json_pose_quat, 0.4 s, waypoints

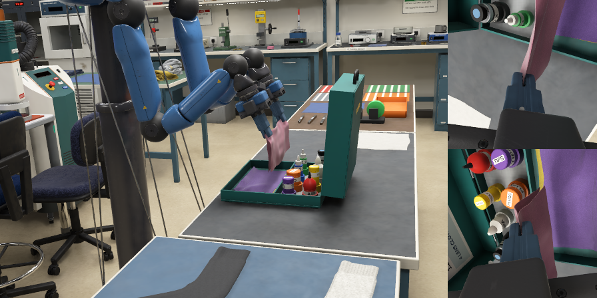R 479 -149 191, 40 0 -92, -92 0 -40, 2. L 479 47 192, 41 0 -91, -91 1 -41, 2. Base. Camera 878 -1623 586, -33 90 -28, 94 33 -6
{"right": {"position": [0.479, -0.149, 0.191], "rotation": [0.145, -0.690, 0.694, -0.145], "gripper": 0.002}, "left": {"position": [0.479, 0.047, 0.192], "rotation": [0.148, -0.688, 0.695, -0.146], "gripper": 0.002}, "base": [0.000, 0.000, 0.000]}

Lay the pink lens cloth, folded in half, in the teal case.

{"right": {"position": [0.483, -0.207, 0.182], "rotation": [0.142, -0.694, 0.690, -0.144], "gripper": 0.000}, "left": {"position": [0.483, -0.013, 0.183], "rotation": [0.148, -0.691, 0.692, -0.145], "gripper": 0.001}, "base": [0.000, 0.001, 0.000]}
